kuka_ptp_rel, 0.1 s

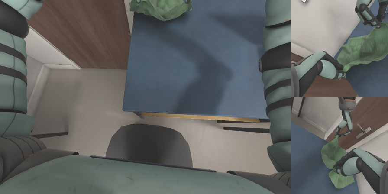R joints 86 38 -20 82 110 -112 22, 646 -92 931, 2 3 -100, 46 88 3, 0, tips 12 37 104, 18 42 105, 3 36 103. L joints 103 50 -56 95 92 -102 87, 651 77 928, 4 0 -100, -99 17 -4, 0, tips 12 -32 105, 19 -42 105, 2 -39 105. Torso joints 98. Base. Head 6 54. Camera 235 7 1157, 26 6 -96, 9 -99 -3

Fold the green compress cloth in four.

R: PTP_REL {A1 0.10, A2 0.51, A3 -1.67, A4 -1.35, A5 0.48, A6 1.73, A7 -1.34}
L: PTP_REL {A1 -0.48, A2 -0.65, A3 -0.36, A4 -1.41, A5 -0.14, A6 0.80, A7 -1.04}
L: GRIP(0.1)
SET_torso({t1 9.1})
